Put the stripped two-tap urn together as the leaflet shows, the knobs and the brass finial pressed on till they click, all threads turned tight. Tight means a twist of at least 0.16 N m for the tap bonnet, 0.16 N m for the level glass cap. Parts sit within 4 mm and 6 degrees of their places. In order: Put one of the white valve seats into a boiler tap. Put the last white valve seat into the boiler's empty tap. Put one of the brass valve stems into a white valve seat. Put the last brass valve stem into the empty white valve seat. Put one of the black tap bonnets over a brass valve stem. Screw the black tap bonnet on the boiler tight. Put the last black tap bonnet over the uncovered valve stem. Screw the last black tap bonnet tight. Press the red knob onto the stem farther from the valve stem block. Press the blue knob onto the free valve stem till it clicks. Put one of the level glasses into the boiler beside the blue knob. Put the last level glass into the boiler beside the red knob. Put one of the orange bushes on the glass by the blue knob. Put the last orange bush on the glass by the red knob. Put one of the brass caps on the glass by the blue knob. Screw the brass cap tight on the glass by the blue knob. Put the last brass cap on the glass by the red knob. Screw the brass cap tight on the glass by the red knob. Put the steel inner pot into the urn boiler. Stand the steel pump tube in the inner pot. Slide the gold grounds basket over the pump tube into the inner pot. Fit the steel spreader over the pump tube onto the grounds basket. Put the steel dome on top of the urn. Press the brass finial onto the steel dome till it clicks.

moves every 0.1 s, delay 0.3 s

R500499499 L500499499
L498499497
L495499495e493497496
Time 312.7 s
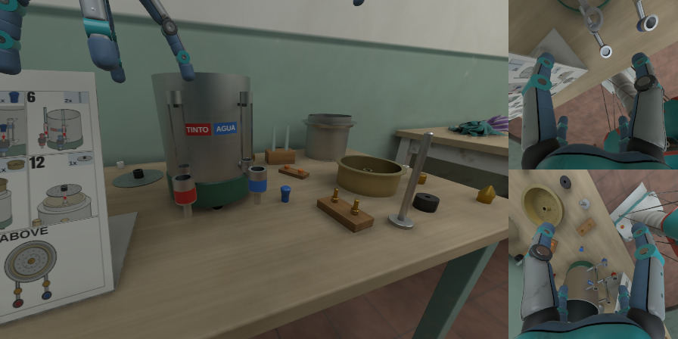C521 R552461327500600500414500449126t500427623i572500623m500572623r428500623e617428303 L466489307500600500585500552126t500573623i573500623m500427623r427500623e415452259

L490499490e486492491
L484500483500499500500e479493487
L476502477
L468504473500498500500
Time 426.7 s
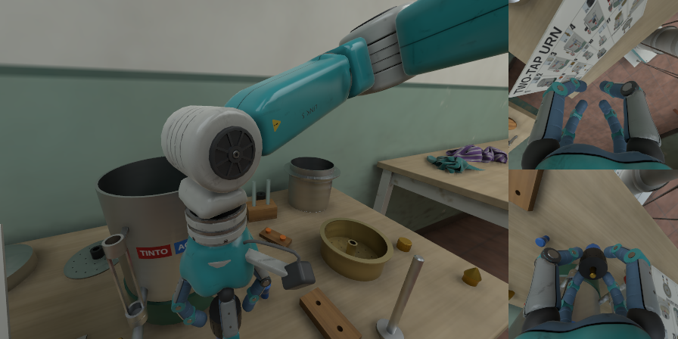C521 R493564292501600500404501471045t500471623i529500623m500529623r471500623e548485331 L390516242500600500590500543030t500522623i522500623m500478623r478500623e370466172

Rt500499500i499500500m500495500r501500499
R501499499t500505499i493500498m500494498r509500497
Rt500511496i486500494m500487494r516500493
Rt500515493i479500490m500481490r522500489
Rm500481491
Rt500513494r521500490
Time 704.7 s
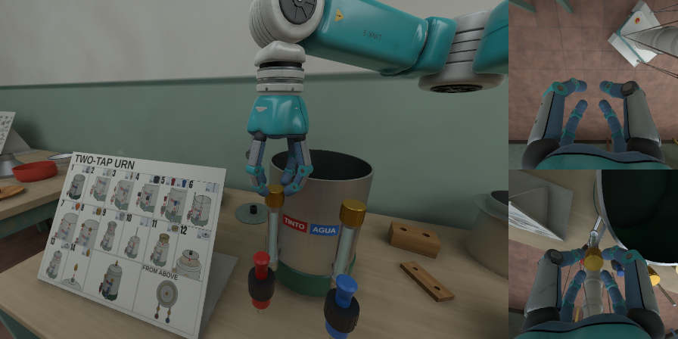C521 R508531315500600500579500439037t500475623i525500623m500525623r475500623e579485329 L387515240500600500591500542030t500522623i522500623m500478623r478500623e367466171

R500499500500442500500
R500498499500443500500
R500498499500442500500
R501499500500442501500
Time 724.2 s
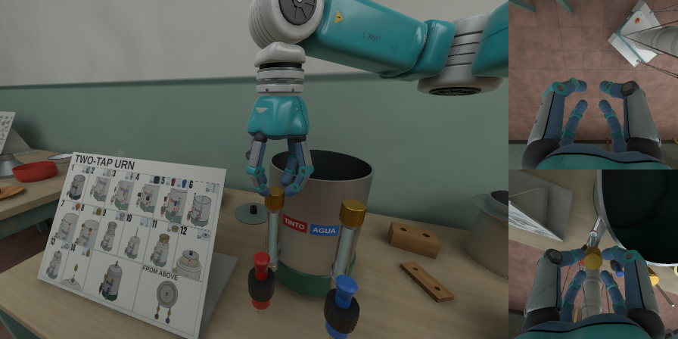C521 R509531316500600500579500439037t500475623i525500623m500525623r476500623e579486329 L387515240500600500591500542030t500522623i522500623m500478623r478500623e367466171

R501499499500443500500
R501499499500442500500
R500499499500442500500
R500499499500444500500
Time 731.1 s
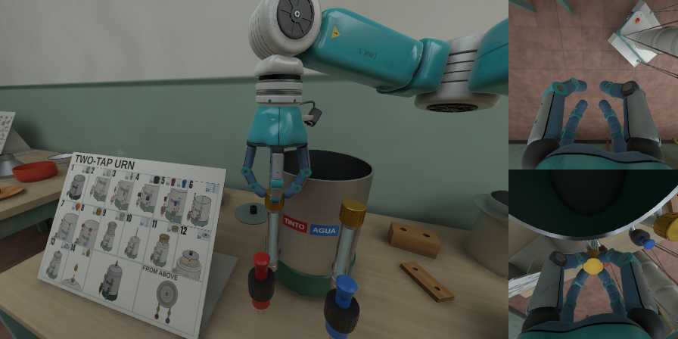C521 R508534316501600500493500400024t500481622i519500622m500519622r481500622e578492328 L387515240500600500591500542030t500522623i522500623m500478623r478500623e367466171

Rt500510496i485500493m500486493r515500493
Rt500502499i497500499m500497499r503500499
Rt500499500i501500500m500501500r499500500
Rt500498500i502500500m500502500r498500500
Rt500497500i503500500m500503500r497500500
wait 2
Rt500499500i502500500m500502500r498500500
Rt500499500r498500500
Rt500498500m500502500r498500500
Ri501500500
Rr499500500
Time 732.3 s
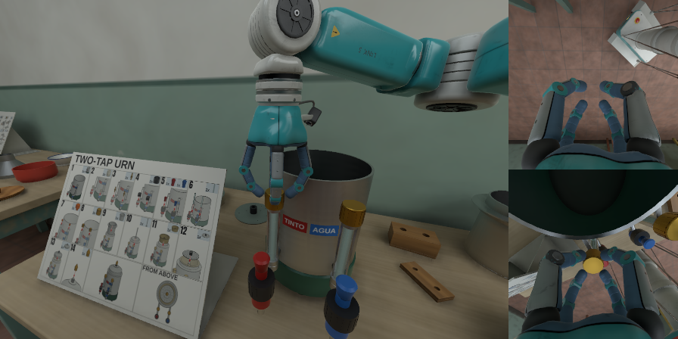C521 R508534316500600500492500400034t500476623i524500623m500524623r477500623e578492328 L387515240500600500591500542030t500522623i522500623m500478623r478500623e367466171

hold
R501498499t500493500i507500500m500507500r492500500
R501494499t500485500i516500500m500516500r484500500e500494501
R501488500t500478500i523500500m500523500r477500500e502484503
R502483501t500475500i527500500m500527500r474500500e502481503
R506480504t500478500i523500500m500523500r477500500e505485501
R514481509e515486499
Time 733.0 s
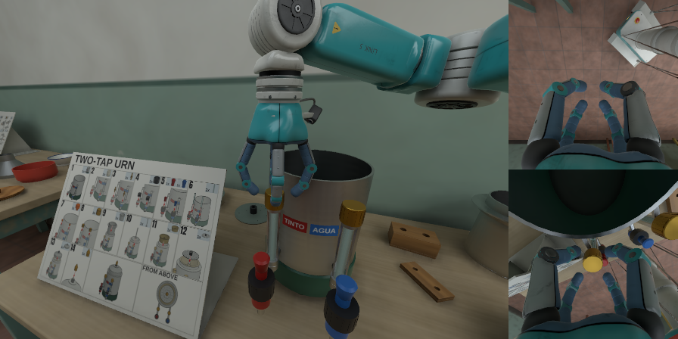C521 R508532315500600500492500400056t500465623i534500624m500534623r466500623e578491328 L387515240500600500591500542030t500522623i522500623m500478623r478500623e367466171

R524483514i507500499
R534483519
R543483523
R550486524
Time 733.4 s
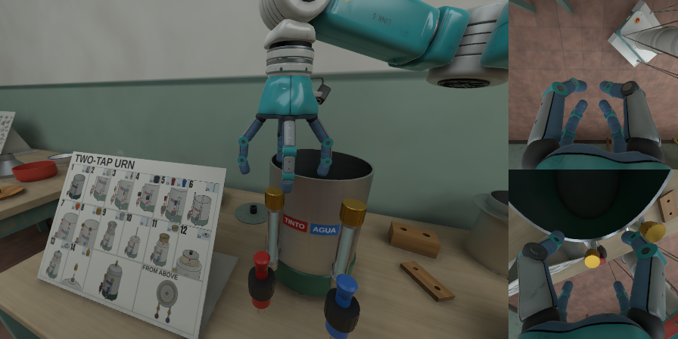C521 R513525319500600500492500400106t500440623i559500624m500559623r441500623e582483328 L387515240500600500591500542030t500522623i522500623m500478623r478500623e367466171

R554489523
R556492521
R558494519500501500500
R559496517
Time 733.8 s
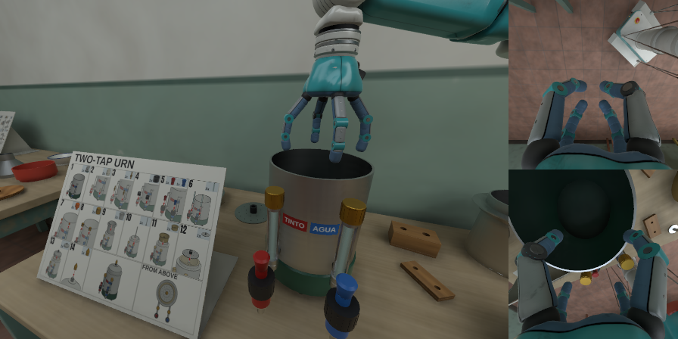C521 R533518329500600500492500400108t500439623i561500623m500560623r439500623e601475322 L387514240500600500591500542030t500522623i522500623m500478623r478500623e367465171

R558499515
R559501514
R559503512
R560505510501500500500
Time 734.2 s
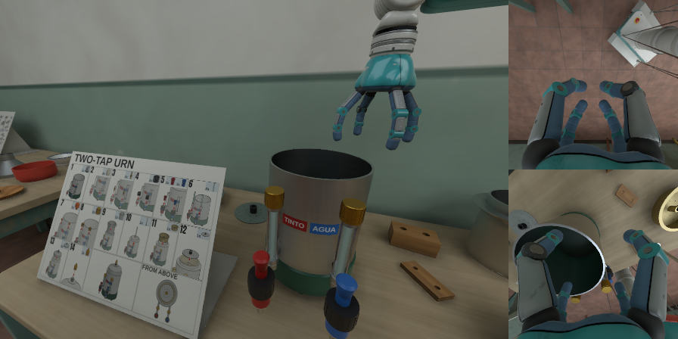C521 R558516337500600500492500400108t500439623i561500623m500560623r439500623e620463305 L387514240500600500591500542030t500522623i522500623m500478623r478500623e367465171

R560507509
R560509507500501500500
R559511505
R560512504
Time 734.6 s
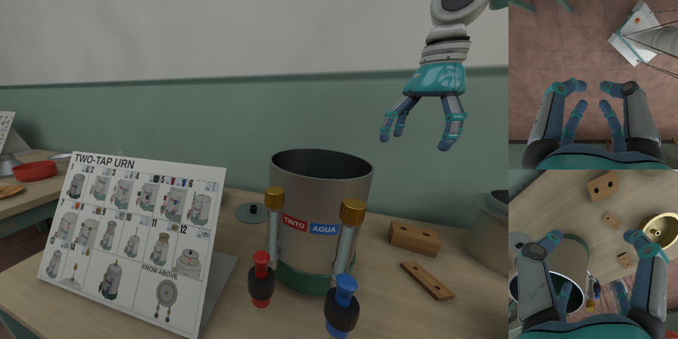C521 R585518342500600500492500400108t500439623i561500623m500560623r439500623e627446288 L387515240500600500591500542030t500522623i522500623m500478623r478500623e367465171

R560513502501500500500
R559516500
R558517499
R558519497
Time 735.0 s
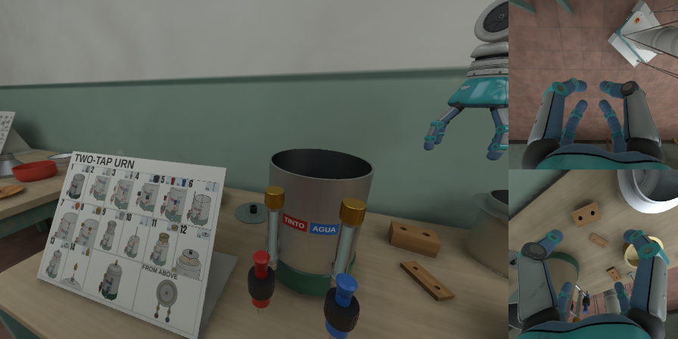C521 R611524344500600500491500400108t500439623i561500623m500560623r439500623e627439281 L387515240500600500591500542030t500522623i522500623m500478623r478500623e367465171

R557520496
R554521495
R549520494
R541519494
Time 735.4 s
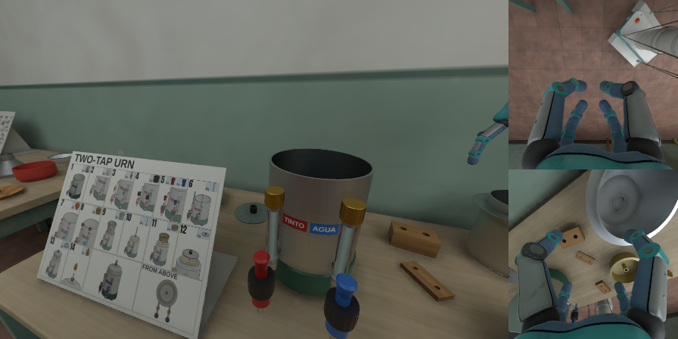C521 R637532343500600500491500400108t500439623i561500623m500561623r439500623e628441281 L387515240500600500591500542030t500522623i522500623m500478623r478500623e367465171

R533517494
R524515495
R516513496
R508510498
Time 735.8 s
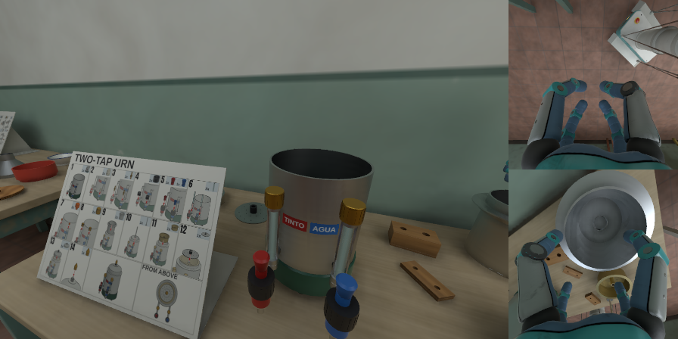C521 R657541340500600500491500400108t500439623i561500623m500561623r439500623e629448285 L387514240500600500591500542030t500522623i522500623m500478623r478500623e367465171

R502507500
hold
R500500499
hold
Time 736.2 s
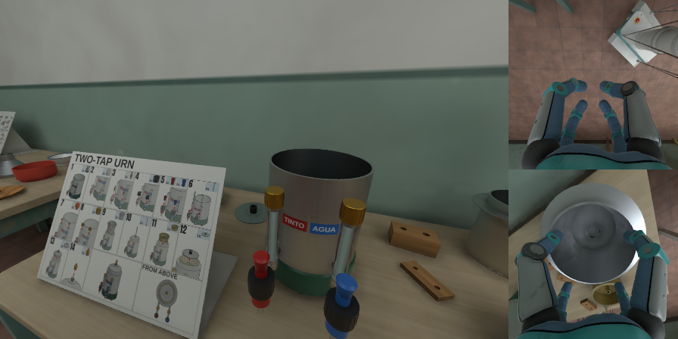C521 R663546339500600500491500400108t500439623i561500623m500561623r439500623e630453288 L387514240500600500591500542030t500522623i522500623m500478623r478500623e367465171

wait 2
R500502500
R499507500
R499516499
R499523499500501500500
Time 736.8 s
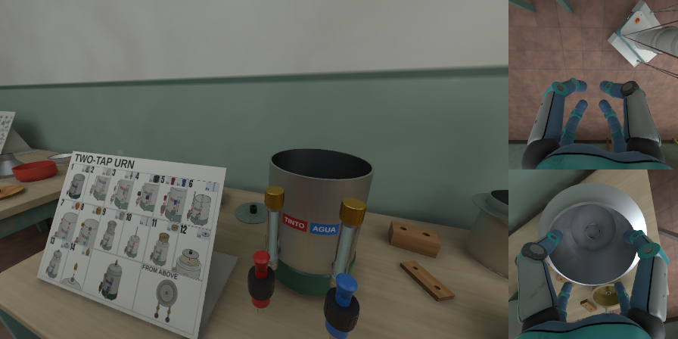C521 R663547339500600500491500400108t500439623i561500623m500561623r439500623e630454289 L387514240500600500591500542030t500522623i522500623m500478623r478500623e367465171

R498525499
R499524500
R500521500
R500516499
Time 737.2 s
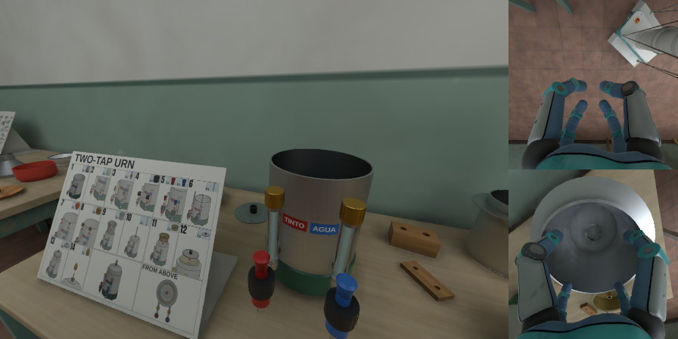C521 R663554339500600500490500400108t500439623i561500623m500561623r439500623e630458290 L387515240500600500591500542030t500522623i522500623m500478623r478500623e367465171

R500510499
R500505500
R500502500
hold
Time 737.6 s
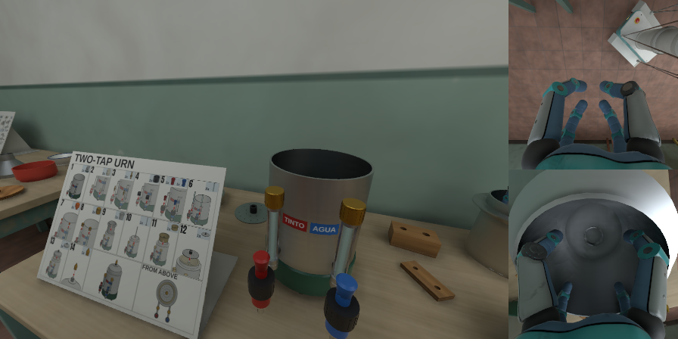C521 R662564339500600500490500400108t500439623i561500623m500561623r439500623e630464293 L387514240500600500591500542030t500522623i522500623m500478623r478500623e367465171

hold
hold
Rt500495500i505500500m500505500r494500500
Rt500493499i510500498m500509498r490500498
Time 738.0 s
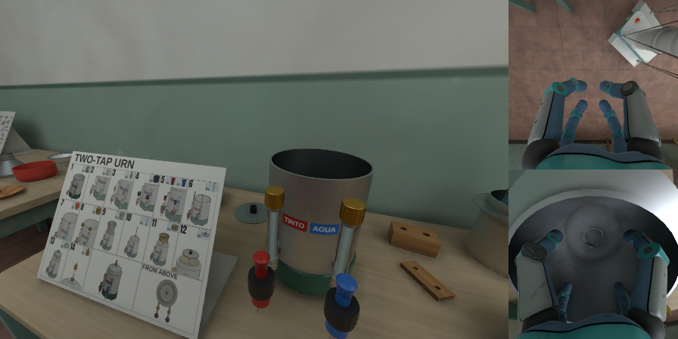C521 R662565339500600500490500400108t500439623i561500623m500561623r439500623e630466294 L387514240500600500591500542030t500522623i522500623m500478623r478500623e367465171

Rt500493499m500509498r490500498
Rt500493499i509500498m500509498r491500498
Rt500494499i507500498m500508498r489500496
Rt500493498i506500498m500509497r487500494
Rt500492498i507500498m500511496r484500493
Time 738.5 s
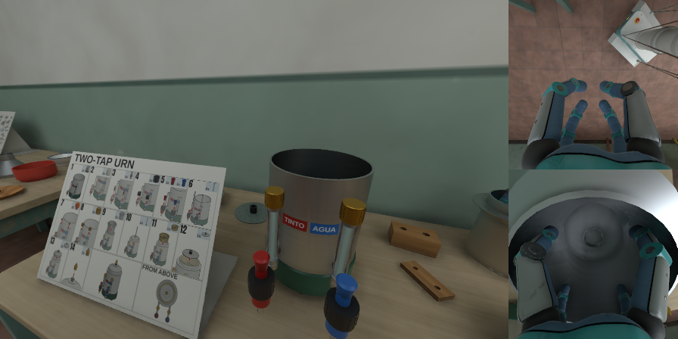C521 R662565339500600500490500400122t500432622i569500622m500567622r432500623e630466294 L387514240500600500591500542030t500522623i522500623m500478623r478500623e367465171

Rt500493498m500512495r483500492
Rt500492497i509500497m500514494
Rt500488494i513500495m500517492
hold
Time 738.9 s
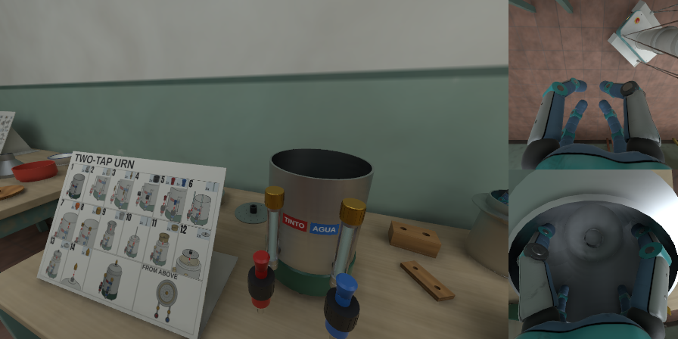C521 R662565339500600500490500400126t500428623i572500622m500570622r430500623e630465293 L387514240500600500591500542030t500522623i522500623m500478623r478500623e367465171

hold
R500494499t500484492i517500491m500511496r489500496
R499488500t500482491m500513495r486500494
R498478503t500480489m500516492r483500492
R494469505t500478487m500517492
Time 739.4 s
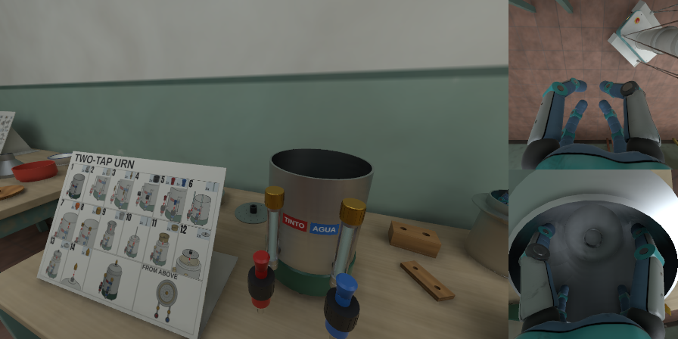C521 R662565339500600500490500400126t500428623i572500624m500570623r430500623e630465293 L387515240500600500591500542030t500522623i522500623m500478623r478500623e367465171

R485460510t500476484
R477458514t500474483
R471458516500499500500
R467459517
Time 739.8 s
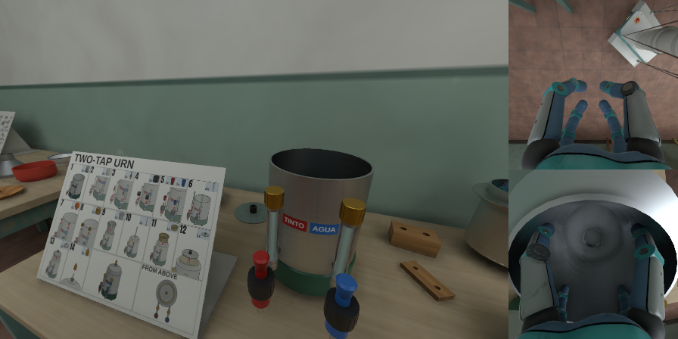C520 R656555345500600500491500400126t500428622i572500623m500569623r430500623e627459296 L384513243500600500590500543030t500522623i522500623m500478623r478500623e364464173

R465461516
R463462514
R461462513
R460463512501499501500
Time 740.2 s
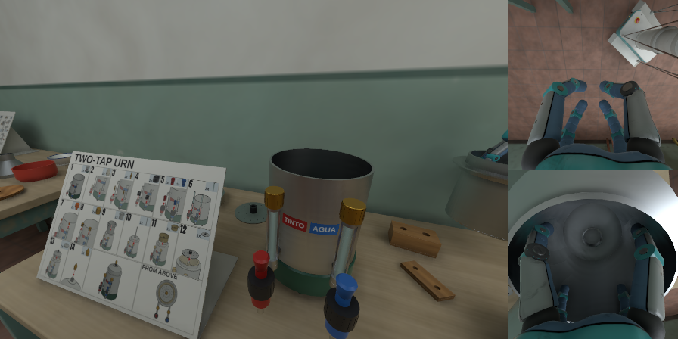C520 R643538352500600500491500400126t500427622i572500624m500568624r430500623e626449292 L384513243500600500590500543030t500522623i522500623m500478623r478500623e364464173

R460464509
R459464508
R458466507500499500500
R456467506
